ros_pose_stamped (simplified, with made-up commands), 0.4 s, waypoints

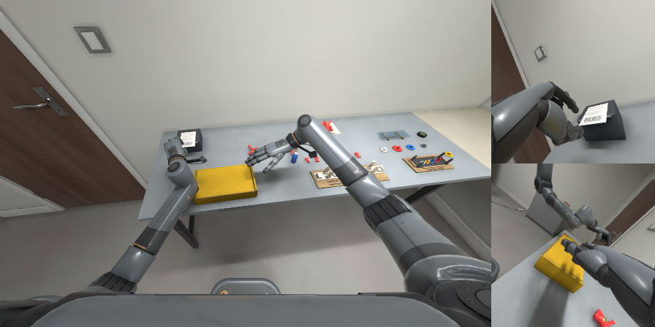R 573 -95 97, -5 24 -97, -14 96 25, 36, tips 76 88 82, 33 139 100, 6 142 112, -20 123 114. L 656 287 123, 67 12 -74, -59 -51 -62, 14, tips 17 -25 124, 25 -67 125, 6 -44 75, -13 -40 66. Base. Head 0 50. Camera 127 0 645, 64 0 -77, 0 -100 0
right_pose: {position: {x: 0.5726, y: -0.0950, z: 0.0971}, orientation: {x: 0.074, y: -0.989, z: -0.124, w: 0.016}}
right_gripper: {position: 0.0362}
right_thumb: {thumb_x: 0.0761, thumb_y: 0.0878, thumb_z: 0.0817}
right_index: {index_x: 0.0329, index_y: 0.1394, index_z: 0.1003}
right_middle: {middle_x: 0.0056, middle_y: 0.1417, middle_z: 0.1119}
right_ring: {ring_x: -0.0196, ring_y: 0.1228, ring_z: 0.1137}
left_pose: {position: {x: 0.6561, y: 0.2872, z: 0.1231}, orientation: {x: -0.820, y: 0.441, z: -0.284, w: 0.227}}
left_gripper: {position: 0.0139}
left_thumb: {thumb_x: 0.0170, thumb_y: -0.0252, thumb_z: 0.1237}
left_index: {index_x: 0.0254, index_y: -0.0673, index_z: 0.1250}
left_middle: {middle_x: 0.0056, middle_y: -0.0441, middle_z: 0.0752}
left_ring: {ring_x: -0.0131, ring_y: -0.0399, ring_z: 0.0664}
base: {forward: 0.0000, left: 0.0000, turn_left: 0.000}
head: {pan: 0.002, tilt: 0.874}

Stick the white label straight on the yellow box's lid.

right_pose: {position: {x: 0.5733, y: -0.0949, z: 0.0962}, orientation: {x: 0.072, y: -0.990, z: -0.121, w: 0.018}}
right_gripper: {position: 0.0296}
right_thumb: {thumb_x: 0.0579, thumb_y: 0.1030, thumb_z: 0.0739}
right_index: {index_x: 0.0337, index_y: 0.1431, index_z: 0.0964}
right_middle: {middle_x: 0.0056, middle_y: 0.1530, middle_z: 0.1014}
right_ring: {ring_x: -0.0216, ring_y: 0.1441, ring_z: 0.0973}
left_pose: {position: {x: 0.6601, y: 0.2892, z: 0.1191}, orientation: {x: -0.820, y: 0.441, z: -0.284, w: 0.227}}
left_gripper: {position: 0.0141}
left_thumb: {thumb_x: 0.0169, thumb_y: -0.0253, thumb_z: 0.1237}
left_index: {index_x: 0.0259, index_y: -0.0683, index_z: 0.1249}
left_middle: {middle_x: 0.0056, middle_y: -0.0441, middle_z: 0.0753}
left_ring: {ring_x: -0.0134, ring_y: -0.0399, ring_z: 0.0665}
base: {forward: -0.0001, left: 0.0000, turn_left: 0.000}
head: {pan: 0.011, tilt: 0.874}
